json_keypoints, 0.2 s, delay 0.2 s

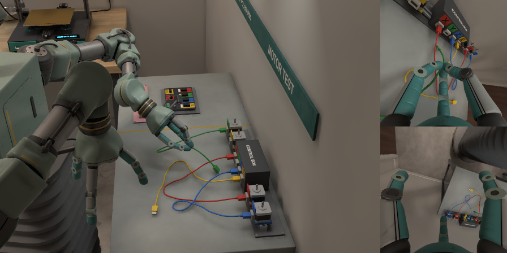R 381 -244 296, 0 0 -100, 0 100 0, 142, tips 0 -82 147, 71 41 147, -71 41 147. L 487 214 92, 79 -28 -55, 52 -19 83, 0, tips 0 5 148, 9 -5 149, -5 -4 149. Base. Camera 650 -931 914, -11 83 -55, 99 13 -1
{"right": {"points": [381.2, -243.9, 416.2, 380.8, -324.8, 296.1, 380.9, -162.7, 296.2], "thumb": [0.0, -81.8, 146.7], "index": [70.7, 40.8, 146.7], "middle": [-70.7, 40.8, 146.7]}, "left": {"points": [392.8, 246.8, 158.4, 492.3, 211.6, 100.3, 481.9, 215.4, 83.6], "thumb": [0.0, 5.0, 147.9], "index": [8.7, -4.7, 149.0], "middle": [-5.5, -3.9, 149.3]}, "base": [0.0, 0.0, 0.000]}

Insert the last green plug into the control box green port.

{"right": {"points": [381.4, -243.9, 416.1, 381.0, -324.8, 296.0, 381.0, -162.7, 296.2]}, "left": {"points": [389.6, 249.0, 166.8, 491.4, 212.8, 113.1, 479.4, 217.0, 92.9], "thumb": [0.0, -7.2, 141.1], "index": [-8.4, 4.7, 139.0], "middle": [11.5, 6.6, 138.2]}}
